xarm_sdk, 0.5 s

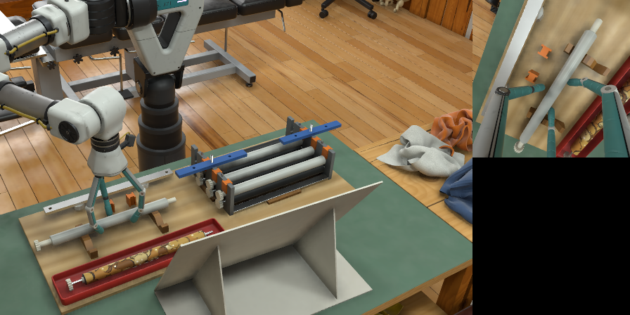R 503 -353 34, 0 0 -100, 100 0 0, 61, tips 0 -22 200, 38 23 199, -38 22 199. Base. Camera 1524 -677 958, -69 44 -58, 51 86 4
arm.set_servo_cartesian([503.1, -352.8, 34.2, 179.9, 0.1, 90.2])
arm.set_gripper_position(297)
arm.move_thumb(0.0, -22.1, 199.5)
arm.move_index(38.4, 22.6, 199.3)
arm.move_middle(-38.1, 22.3, 199.5)
base.move(0.0, 0.0, 0.0)

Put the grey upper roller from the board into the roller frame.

arm.set_servo_cartesian([503.0, -352.8, 34.3, 179.9, 0.1, 90.2])
arm.set_gripper_position(155)
arm.move_thumb(0.0, 17.6, 189.8)
arm.move_index(22.5, 8.2, 198.3)
arm.move_middle(-24.2, 8.1, 197.3)
